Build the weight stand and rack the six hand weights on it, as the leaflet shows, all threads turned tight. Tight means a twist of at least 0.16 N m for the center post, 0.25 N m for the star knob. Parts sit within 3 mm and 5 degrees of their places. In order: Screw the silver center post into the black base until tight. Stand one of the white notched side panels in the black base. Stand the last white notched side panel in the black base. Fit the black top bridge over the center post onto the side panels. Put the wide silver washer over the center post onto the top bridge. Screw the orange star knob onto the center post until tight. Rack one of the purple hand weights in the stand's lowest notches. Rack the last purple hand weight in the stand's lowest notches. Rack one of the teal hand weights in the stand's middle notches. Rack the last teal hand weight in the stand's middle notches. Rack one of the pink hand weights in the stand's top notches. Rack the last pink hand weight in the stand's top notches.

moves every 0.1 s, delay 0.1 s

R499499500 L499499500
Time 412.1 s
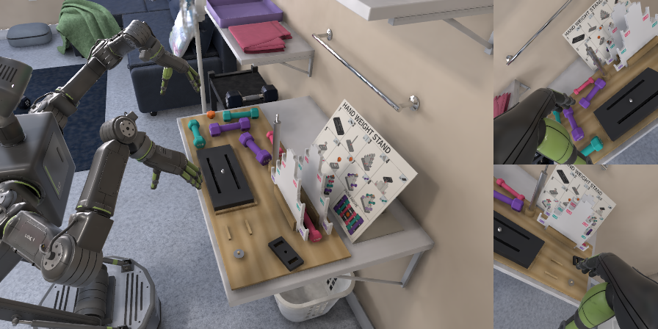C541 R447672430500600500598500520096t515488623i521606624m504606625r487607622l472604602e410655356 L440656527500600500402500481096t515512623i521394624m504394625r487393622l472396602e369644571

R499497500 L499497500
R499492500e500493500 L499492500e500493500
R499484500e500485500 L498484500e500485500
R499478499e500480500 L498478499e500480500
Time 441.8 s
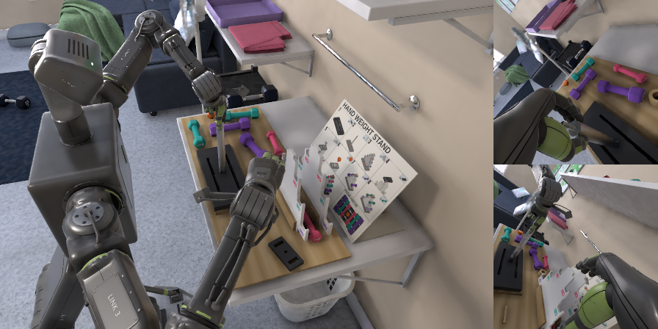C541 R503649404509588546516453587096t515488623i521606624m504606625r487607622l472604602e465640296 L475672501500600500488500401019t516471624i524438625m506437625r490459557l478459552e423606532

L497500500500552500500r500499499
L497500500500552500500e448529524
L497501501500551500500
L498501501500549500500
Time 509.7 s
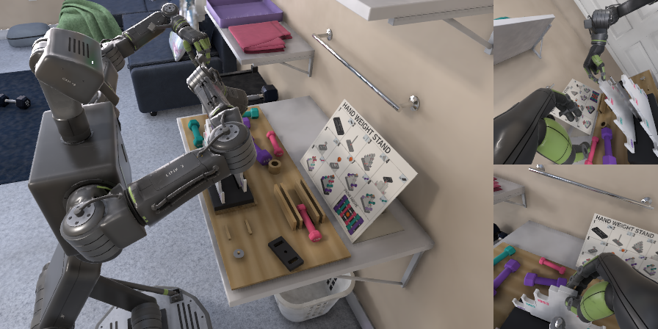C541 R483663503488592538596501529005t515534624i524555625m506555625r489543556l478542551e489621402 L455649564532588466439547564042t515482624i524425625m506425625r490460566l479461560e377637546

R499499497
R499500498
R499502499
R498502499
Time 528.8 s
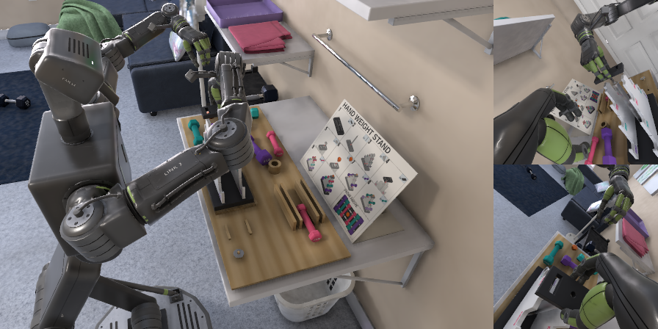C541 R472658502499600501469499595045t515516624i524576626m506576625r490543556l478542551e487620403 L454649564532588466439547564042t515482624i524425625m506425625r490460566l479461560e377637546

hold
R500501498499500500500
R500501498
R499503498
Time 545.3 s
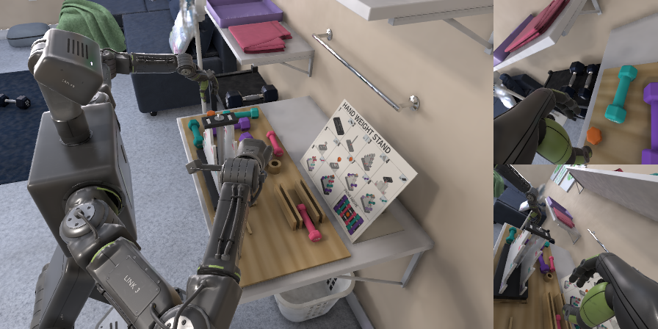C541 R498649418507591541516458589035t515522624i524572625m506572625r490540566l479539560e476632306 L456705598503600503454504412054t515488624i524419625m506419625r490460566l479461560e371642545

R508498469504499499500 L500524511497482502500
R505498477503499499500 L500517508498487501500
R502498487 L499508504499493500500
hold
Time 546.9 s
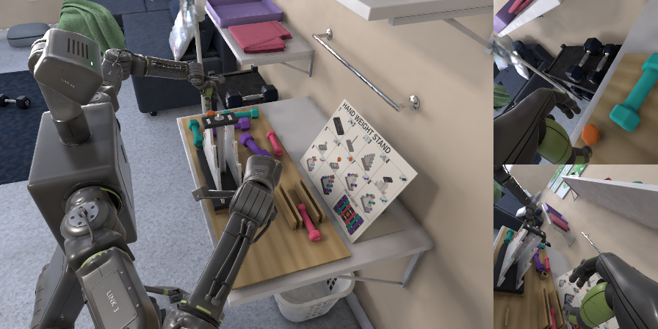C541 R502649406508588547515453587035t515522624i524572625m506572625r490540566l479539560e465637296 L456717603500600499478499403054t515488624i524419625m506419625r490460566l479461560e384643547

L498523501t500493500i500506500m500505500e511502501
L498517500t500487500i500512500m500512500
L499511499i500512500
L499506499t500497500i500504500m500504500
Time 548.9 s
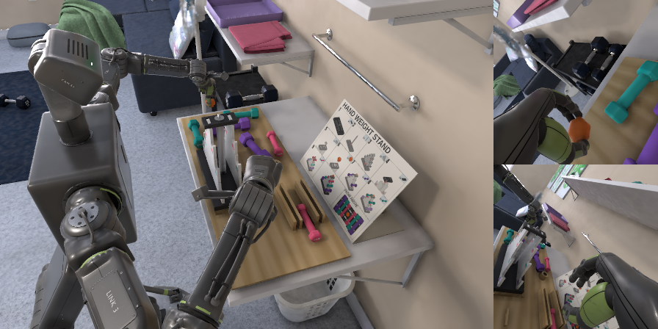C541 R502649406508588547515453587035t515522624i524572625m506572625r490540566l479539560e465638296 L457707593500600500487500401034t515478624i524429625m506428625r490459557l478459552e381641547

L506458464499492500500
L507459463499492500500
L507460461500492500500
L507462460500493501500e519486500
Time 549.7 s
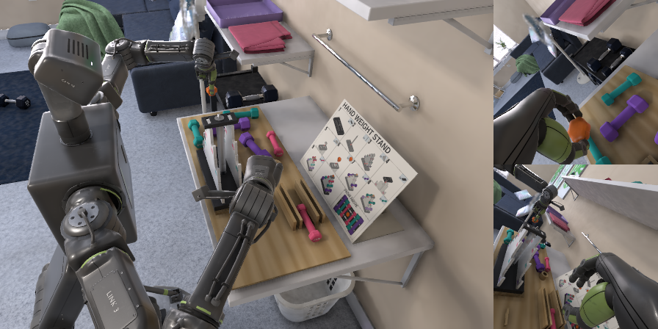C541 R502649406508588547515453587035t515522624i524572625m506572625r490540566l479539560e465638296 L464672558501600500512500401034t515478624i524429625m506428625r490457556l478458551e392633547

L509477451499494500500e527456489
L508479450500495500500e527454485
L508483449500495501500e529459482
L508486448499495501500e531461478
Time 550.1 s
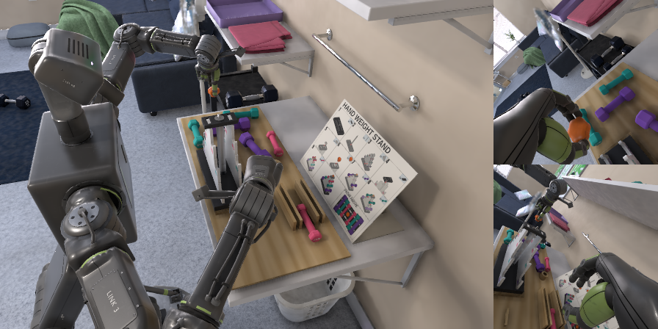C541 R502649406508588547515453587035t515522624i524572625m506572625r490540566l479539560e464637296 L468662537501600500520500402034t515478624i524429625m506428625r490457556l478458551e403618543

L509489447499496500500e530460473
L509492449499497500500e528459468
L507495454499497500500e525465467
L506496462499498500500e520475471
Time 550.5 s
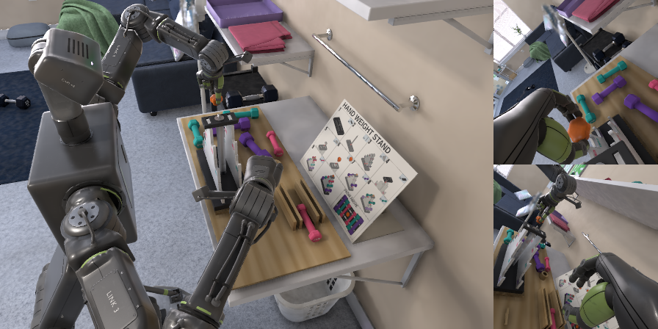C541 R502649405508588547515453587035t515522624i524572625m506572625r490540566l479539560e464637296 L472657515501600500526500403034t515478624i524429625m506428625r490457556l478458551e416600531

L504497471499499500500e515481476
L502498482499499500500e509486482
L501499492
hold
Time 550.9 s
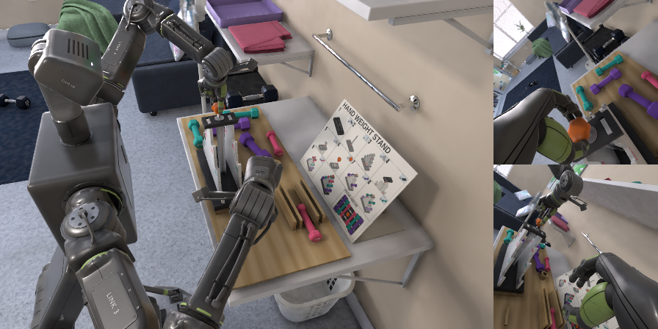C541 R502649405508588547515453587035t515522624i524572625m506572625r490540566l479539560e464637296 L474656502501600500528500404034t515478624i524429625m506428625r490457556l478458551e422591521

hold
hold
L498499501
hold
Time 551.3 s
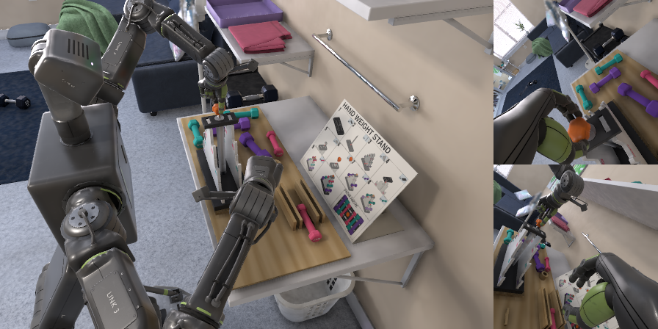C541 R502649405508588547515453587035t515522624i524572625m506572625r490540566l479539560e464637296 L475656501501600500529499404034t515478624i524429625m506428625r490457556l478458551e423590520

L498499502
L498499503
hold
L498499501
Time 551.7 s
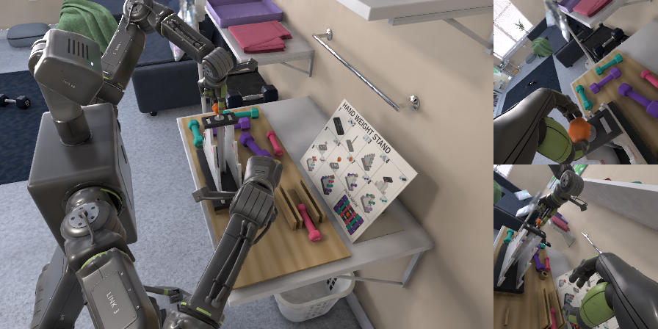C541 R502649405508588547515453587035t515522624i524572625m506572625r490540566l479539560e464637296 L474656501501600500529499404034t515478624i524429625m506428625r490457556l478458551e422591521

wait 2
L499500500
L499501500501499501500
L499502500
L499504500
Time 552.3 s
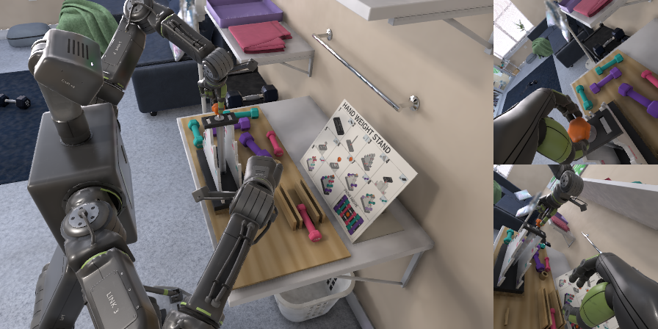C541 R502649405508588547515453587035t515522624i524572625m506572625r490540566l479539560e464637296 L474656501500600500529500404034t515478624i524429625m506428625r490457556l478458551e423591520

L498505500
L498504501
L498504501
L499504500
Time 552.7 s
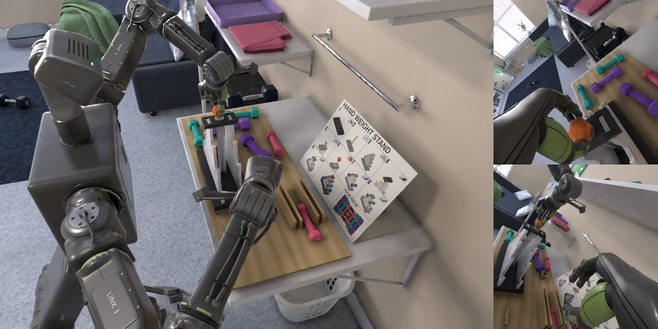C541 R502649405508588547515453587035t515522624i524572625m506572625r490540566l479539560e464637296 L474659501500600501529501404034t515478624i524429625m506428625r490457556l478458551e423591520

L499504500
L499503501
L498499500t500488498
hold
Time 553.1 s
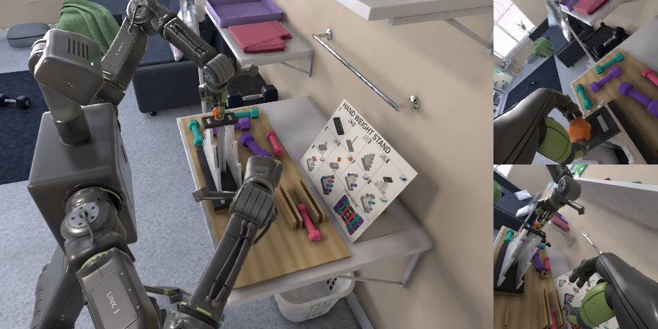C541 R502649405508588547515453587035t515522624i524572625m506572625r490540566l479539560e464637296 L474660501500600501529501404034t515477624i524429625m506428625r490457556l478458551e424592521

hold
hold
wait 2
L498500501499522500500
L498500501499545499500
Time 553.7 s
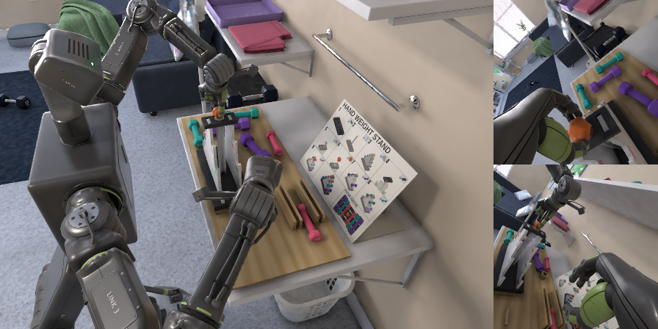C541 R502649405508588547515453587035t515522624i524572625m506572625r490540566l479539560e464637296 L474660501500600501529501404034t515478624i524429625m506428625r490457556l478458551e424592521

L497500500500553499500e465513527
L497500501500553500500
L498500501500553500500
L498500500500554500500t498488498e455536530
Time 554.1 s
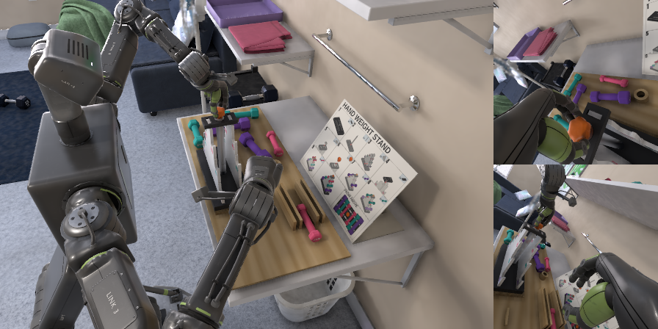C541 R502649405508588547515452587035t515522624i524572625m506572625r490540566l479539560e464638296 L474660501500600500457500410034t516477624i524429625m506428625r490457556l478458551e410598532

L498500501500553500500
L498500501500551500500
L498500501500548500500
L499500501499546500500
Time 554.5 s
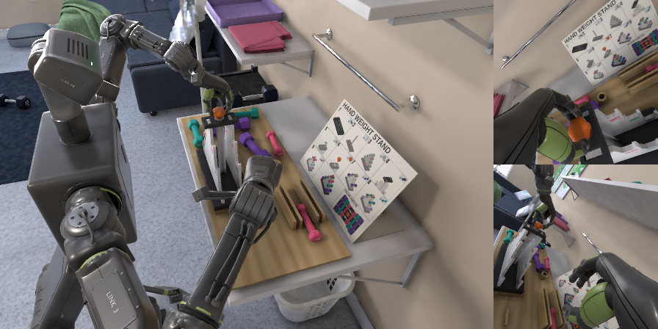C541 R502649405508588547515452587035t515522624i524572625m506572625r490540566l479539560e464637296 L474660501500600500405500468034t515477624i524428625m506428625r490457556l478458551e392615543

L499500501499545500500
L499500501499545500500
L499500501500545500500e507513503
L500500501500547500500e518513503
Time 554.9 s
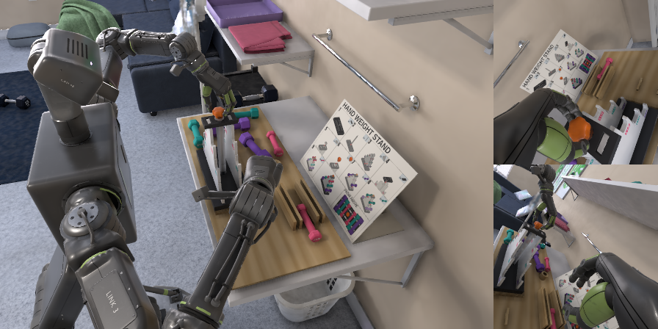C541 R502649405508588547515453587035t515522624i524572625m506572625r490540566l479539560e465637296 L474660501500600500407499536034t515477624i524429625m506428625r490457556l478458551e386625546

L500500501499550501500
L500500501499552501500
L500500501499553501500
L500500501499554501500
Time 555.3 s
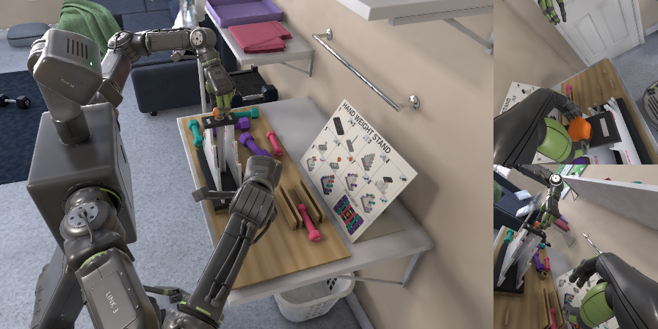C541 R502649405508588547515453587035t515522624i524572625m506572625r490540566l479539560e465637296 L474660502500600501457499590034t515477624i524428625m506428625r490457556l478458551e397627546

L500500500500554501500e546493488
L500500500500554501500e546489484
L500500500500553501500t499491498i500506499m500504499
L500500500500547501500t500497500i500502500m500502500e538493482
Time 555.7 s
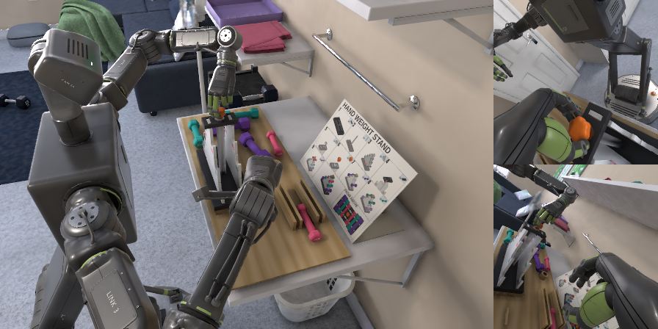C541 R502649405508588547515453587035t515522624i524572625m506572625r490540566l479539560e465637296 L474660502501600500527499596034t515477624i524428625m506428625r490457556l478458551e416624541

L500500499500541501500t500501500i500499500m500499500e528489483
L499499499501528501500t500503500i499497500m500497500e516479485
L499500500501492501500t500505500i499495500m500495500e495483497
L498499501500460500500i500496500
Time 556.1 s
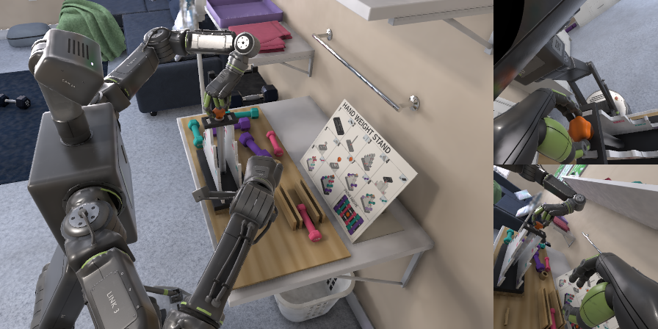C541 R502649405508588547515453587035t515522624i524572625m506572625r490540566l479539560e464637296 L474660502500600500582500557037t516479625i524427626m506426625r490457556l478458551e427619535

L497499502500448500500m500499500e463505518
L497499502500446500500t500502500r500502504l500501501
L498499500499446500500l501503503e456505515
L499498499499447500500i500501500r500502507l501502505
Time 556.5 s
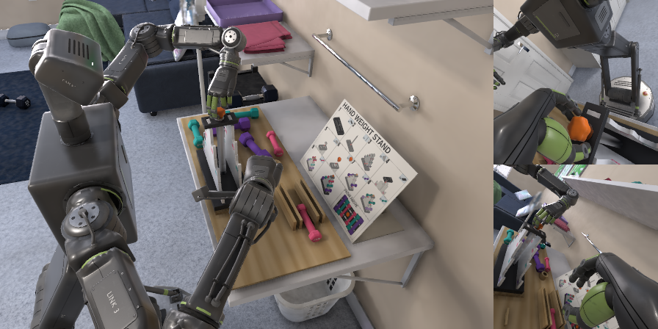C541 R502649405508588547514453587035t515522624i524572625m506572625r490540566l479539560e464637296 L474660502500600501527499596045t516483625i524423626m506423625r490457556l478458552e413619541

L499498499500447499500r500500504l500501503
L499499499500447499500r500500504l500500502
L498499499499450499500l500500502e465507503
L498499499499453500500r500500502
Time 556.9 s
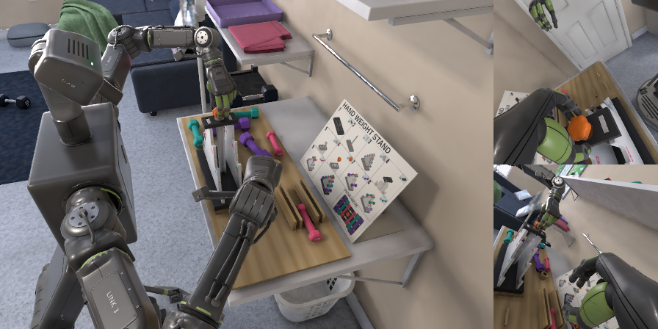C541 R502649405508588547515453587035t515522624i524572625m506572625r490540566l479539560e464638296 L474661502499600501449499586045t515483625i524423626m506424625r490459563l478461556e394623545

L499498498500454500500r500500502
L500499498500455500500l500500502
L500499499500455500500r500501501
L499499500500455500500
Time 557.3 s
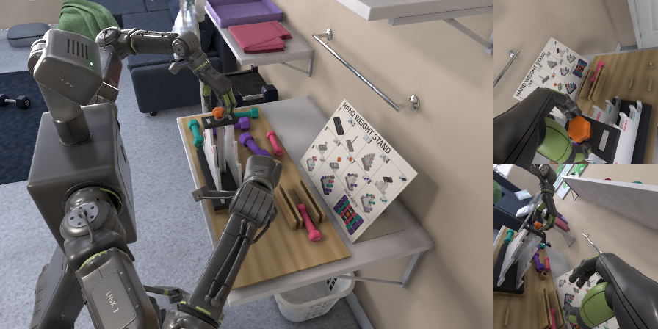C541 R502649405508588547515453587035t515522624i524572625m506572625r490540566l479539560e465638296 L474660502499600500405500532045t515483625i524423626m506424625r490459565l478461558e386624546

L499498499500454499500l501500501
L500498499500452499500
L500499499500450500500
L500499499500448500500
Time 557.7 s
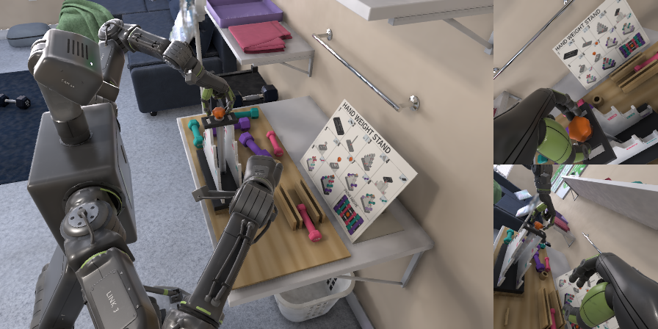C541 R502649406508588547515453587035t515522624i524572625m506572625r490540566l479539560e465638296 L474660502500600500404500472045t515484625i524423626m506424625r490460566l479461559e392615543

L500499499500446500500t500494500i500507500m500505500e546460472
L500499499499446500500t500488500i500513500m500512500
L499498500500450500500t500488500
L498499500500469500500t500499500i499502500m501500500e524486481
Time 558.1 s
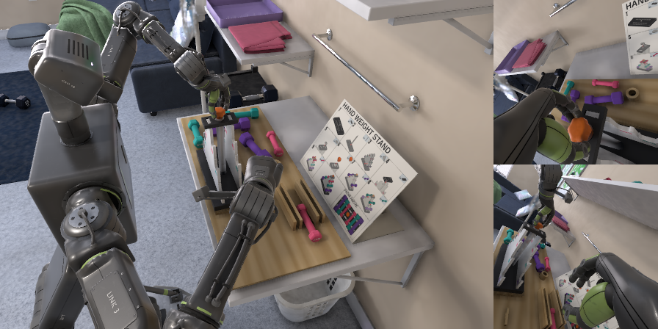C541 R502649405508588547515453587035t515522624i524572625m506572625r490540566l479539560e465638296 L474660501501600500453500412039t515481625i524427626m506426625r490460566l479461560e411599532

L498500499500489501500t502494498i498503498m500501498r500500499l500500499
Lt503488497i498506498m500504498r500500497l500500497
Lt503485496i499509497m499508497
L498499500500504500500t502491498i499507498m500505498r500500497l501500497
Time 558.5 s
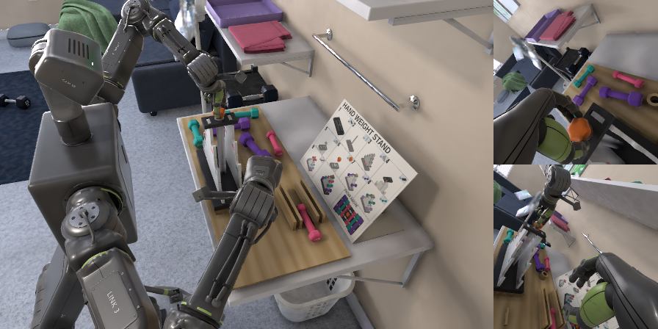C541 R502649405508588547515453587035t515522624i524572625m506572625r490540566l479539560e464637296 L474660501500600500489500401035t515478625i524429626m506427625r490460565l479461559e418596527

L498499500499523500500t501490498i499508498m500506498r500500497l501499498
L498499500499543500500m500505499l501499498
L497499500500552500500t500489498r500500497l500500498
L497499500500554500500t500487497i499509498m500506498l500500498e454535528
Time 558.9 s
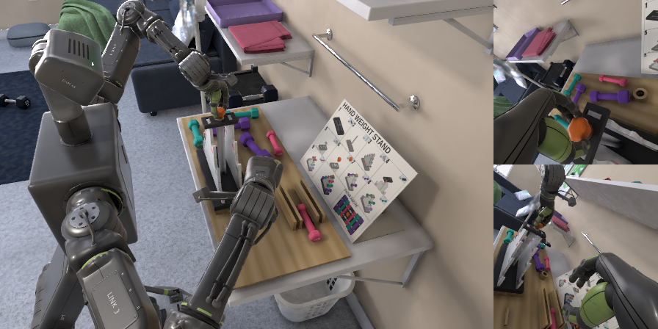C541 R502649405508588547515452587035t515522624i524572625m506572625r490540566l479539560e464637296 L474660501500600499457499410034t516478624i524429625m506428625r490460561l479460555e410600533

L498499500500553500500m500507498r500499497l500500498
L498499500500551499500t499487497l500499498
L498500500499549499500l500499498
L498499500499547500500r499499498e477526507
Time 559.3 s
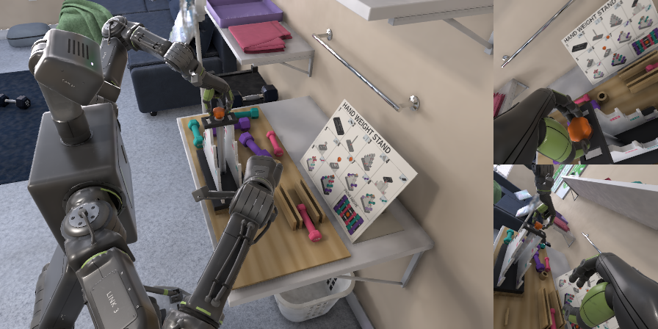C541 R502649405508588547515453587035t515522624i524572625m506572625r490540566l479539560e464638296 L474660501499600500405499468033t517477624i525429625m506428625r491459558l479460553e392617544

L498499500500546500500
L498499500500545500500
L498499500499545500500r500498499l500499499
L499499500499548500500e519509502
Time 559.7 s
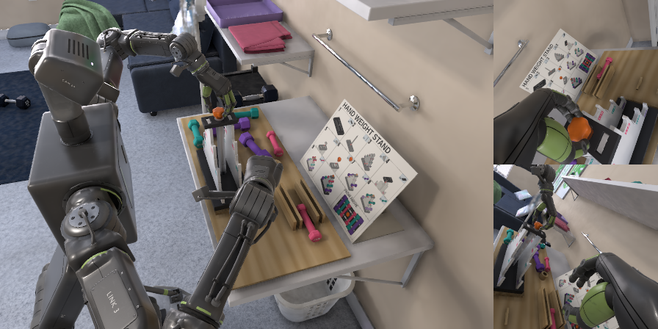C541 R502649405508588547515453587035t515522624i524572625m506572625r490540566l479539560e464638296 L474660501499600501407499536033t516477624i525429625m506428625r490459556l478459551e386625546

L499499501499551500500
L499499501499552500500
L499499500500553500500
L499499500500554500500
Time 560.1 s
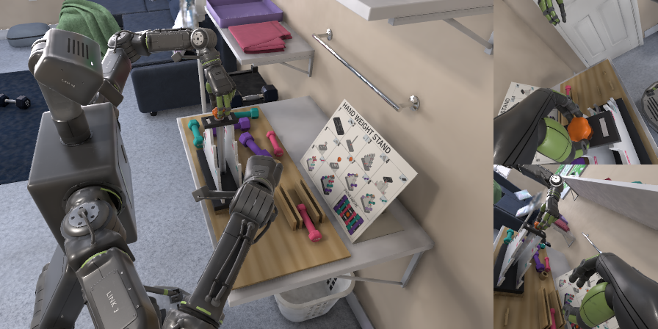C541 R502649405508588547515453587035t515522624i524572625m506572625r490540566l479539560e464637296 L474660502499600500457500590033t516477624i525429625m506428625r490457556l478458551e397627546

L499499500500554500500
L499499500500554500500e546491484
L499499500500553500500t500490498i499507499m500505499
L499499500501549500500t500497500i500502500m500502500e536492482
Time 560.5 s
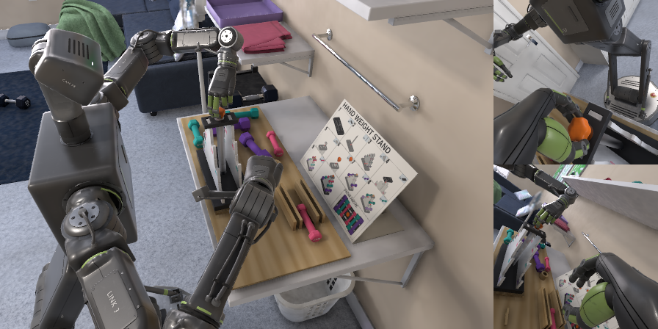C541 R502649406508588547515453587035t515522624i524572625m506572625r490540566l479539560e464638296 L474660502500600500537500593033t516477624i525430625m506428625r490457556l478458551e416624541

L499499500501544500500t500501500i500499500m500499500e528485482
L499499500500521500500t500503500i500497500m500497500e511480488
L499499500500482500500t500504500i500495500m500495500
L498499501500455499500e471498514
